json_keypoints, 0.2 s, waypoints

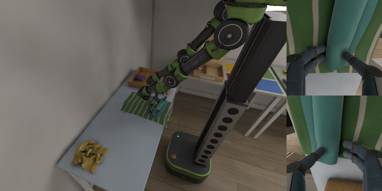R 406 -89 829, -20 0 -98, 98 0 -20, 37, tips 0 -28 145, 12 26 146, -12 26 146. L 422 96 829, -17 0 -99, -99 0 17, 35, tips 0 26 146, 12 -26 147, -12 -26 146. Base. Camera 212 902 1760, 27 -70 -66, -93 -36 0
{"right": {"points": [430.4, -89.2, 946.8, 378.7, -89.1, 834.9, 434.1, -89.1, 823.6], "thumb": [0.0, -28.0, 145.1], "index": [11.5, 25.7, 146.5], "middle": [-11.5, 25.7, 146.2]}, "left": {"points": [442.3, 96.4, 946.9, 394.4, 95.8, 833.4, 449.0, 96.0, 823.9], "thumb": [0.0, 26.4, 145.8], "index": [11.5, -26.0, 146.6], "middle": [-11.5, -26.4, 146.5]}, "base": [0.0, 0.0, 0.000]}

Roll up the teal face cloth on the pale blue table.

{"right": {"points": [417.5, -89.3, 948.9, 376.7, -89.6, 834.0, 419.9, -89.6, 827.0], "thumb": [0.0, -21.5, 145.0], "index": [11.5, 18.1, 146.5], "middle": [-11.5, 18.8, 146.4]}, "left": {"points": [438.8, 94.5, 947.7, 396.0, 95.7, 833.8, 435.4, 95.6, 826.1], "thumb": [0.0, 17.4, 145.9], "index": [11.5, -18.6, 146.6], "middle": [-11.5, -19.0, 146.5]}, "base": [0.2, -0.3, 0.000]}
